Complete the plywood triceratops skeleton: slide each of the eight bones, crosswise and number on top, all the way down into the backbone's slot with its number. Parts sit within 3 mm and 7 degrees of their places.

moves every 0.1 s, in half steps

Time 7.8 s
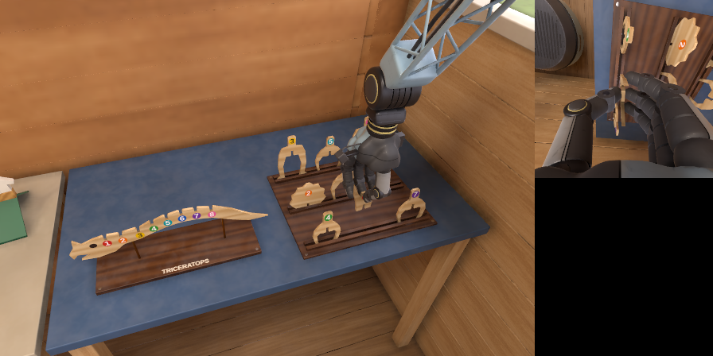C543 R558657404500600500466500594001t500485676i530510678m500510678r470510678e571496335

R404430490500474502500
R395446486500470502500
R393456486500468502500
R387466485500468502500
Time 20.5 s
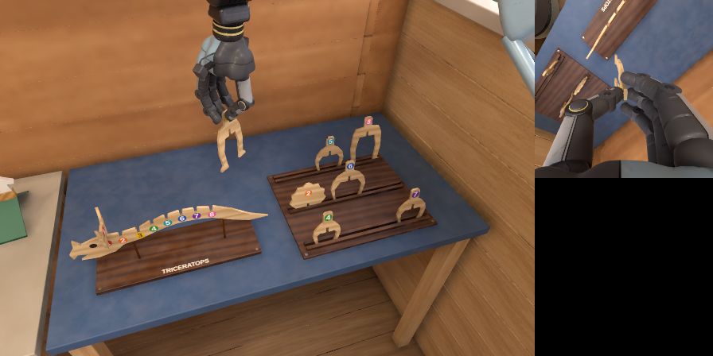C543 R477616429490599504418490556001t500488674i530503676m500513679r470504676e546509337

R417492433501460504500
R419494433501460504500m500489496
R419496435500460502500
R417500433500460502500
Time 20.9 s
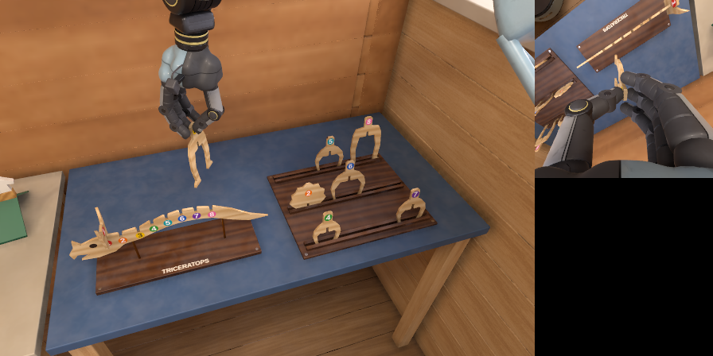C543 R460614415487599502406487531001t500488674i530503676m500513679r470504676e542507334

R417504431501460504500
R419506433501460504500
R419512433501460504500
R417522433500460502500
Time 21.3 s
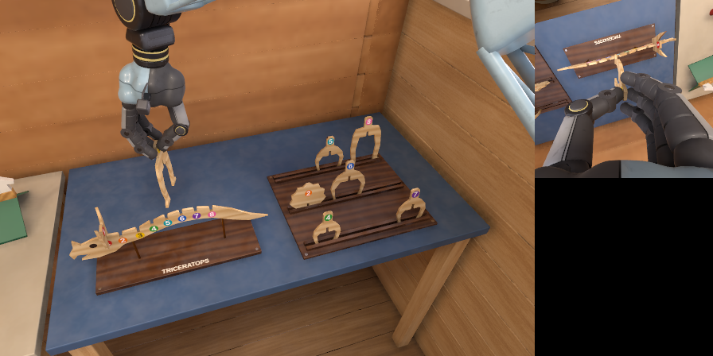C543 R442616401485599498401485502001t500488674i530503676m500513679r470504676e536509332

R419538433502462502500
R426554438501464504500
R443578451501472504500
R462596470500480502500
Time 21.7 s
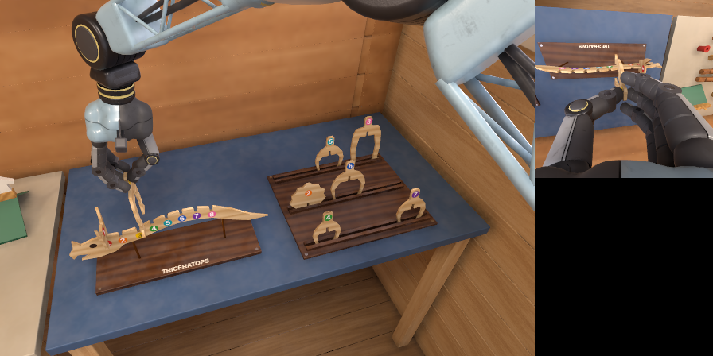C543 R427627389484599496404484478001t500488674i530503676m500513679r470504676e528516332

R480600485
R493590495t500506498m500488495
R502566500
R504542501
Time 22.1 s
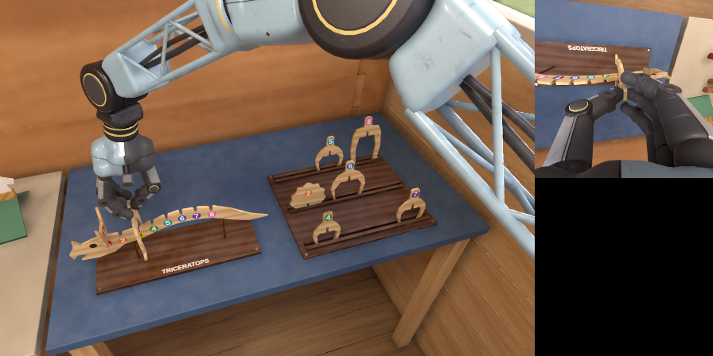C543 R425646387484599494405483474001t500488675i530503676m500512679r470504676e523526335

R502518500
hold
hold
hold
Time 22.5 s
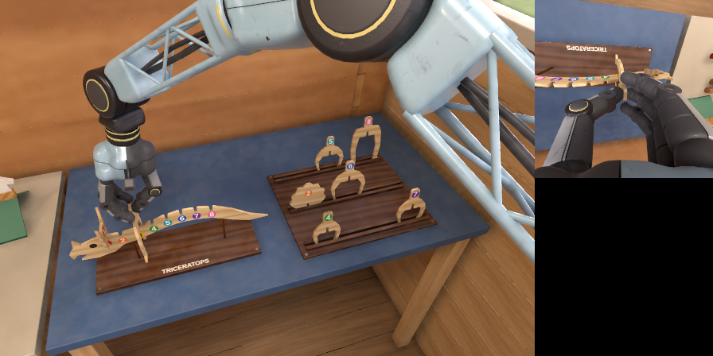C543 R425647387484599494405483474001t500488675i530503676m500512679r470504676e523527336

hold
R500502500
R500504498502500502500
R500508498
R500508498
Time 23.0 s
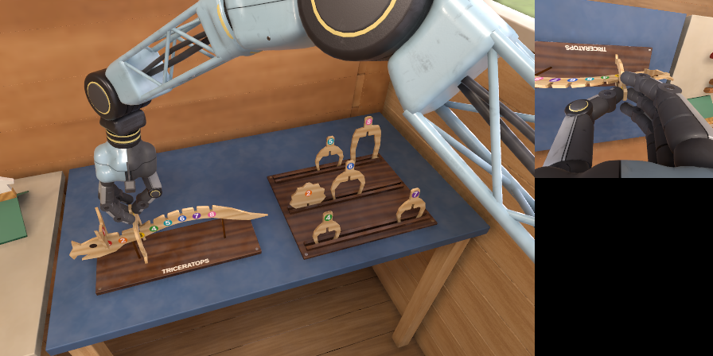C543 R425648387483598495405482474001t500488675i530503676m500512679r470504676e523526336

R500512498
R500512498
R502512500
R502510500
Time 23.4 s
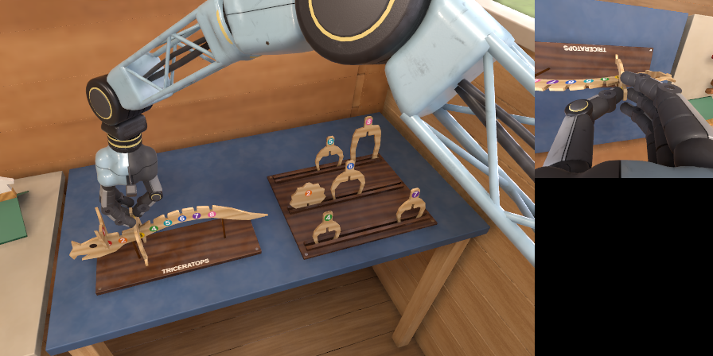C543 R425651386483598495405482474001t500488675i530503676m500512679r470504676e523527336

R500512500
R500510500
R500510500
R500510500
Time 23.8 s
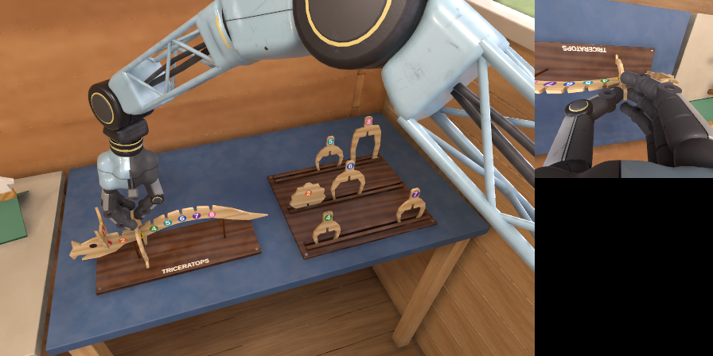C543 R425653386483598495405482474001t500488675i530503676m500512679r470504676e522529337

R500512500
R500512500
R502512500
R502510500
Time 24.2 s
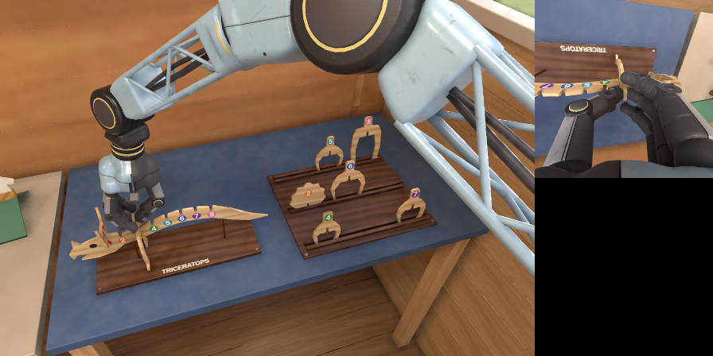C543 R425656387483598495405482474001t500488675i530503676m500512679r470504676e522530337

R500506498
R500502498
hold
Rt500506498m500487494
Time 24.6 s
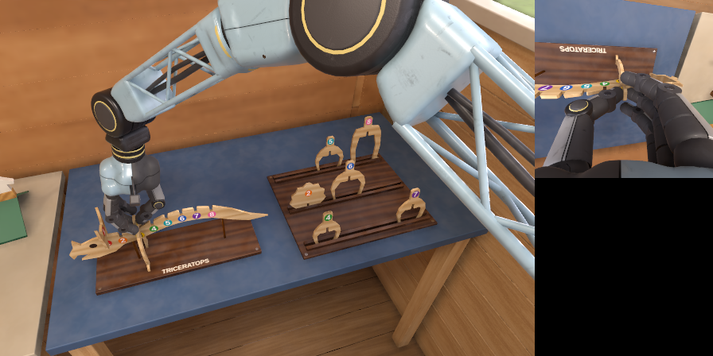C543 R425657386483598495405482474001t500488675i530503676m500512679r470504676e522531337

Rt500504499m500491496
R500500500t500501500m500497499
R500502500t500500499m500501500
Rt500499500i500501500r500501500
